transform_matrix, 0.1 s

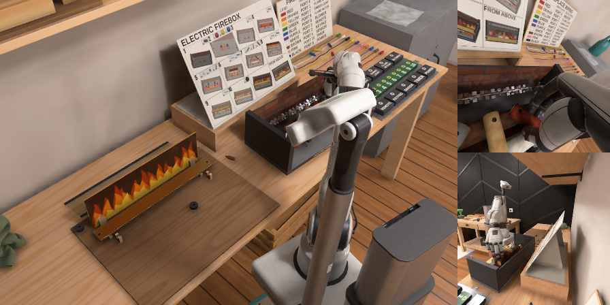R 558 -457 124, -2 3 -100, 75 -66 -4, 22, tips 21 45 176, 33 88 178, 9 89 178, -15 61 79, -31 59 73. Base. Camera -438 666 1199, 61 -40 -68, -54 -84 0
matrix: 0.658 0.752 -0.022 0.558 0.753 -0.658 0.033 -0.457 0.010 -0.038 -0.999 0.124; gripper: 0.022; thumb: 0.021 0.045 0.176; index: 0.033 0.088 0.178; middle: 0.009 0.089 0.178; ring: -0.015 0.061 0.079; little: -0.031 0.059 0.073
base: 0.000 0.000 0.000

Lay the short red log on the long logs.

matrix: 0.658 0.752 -0.023 0.558 0.753 -0.658 0.034 -0.457 0.010 -0.040 -0.999 0.123; gripper: 0.024; thumb: 0.021 0.044 0.176; index: 0.033 0.090 0.178; middle: 0.009 0.090 0.178; ring: -0.015 0.062 0.079; little: -0.030 0.059 0.073
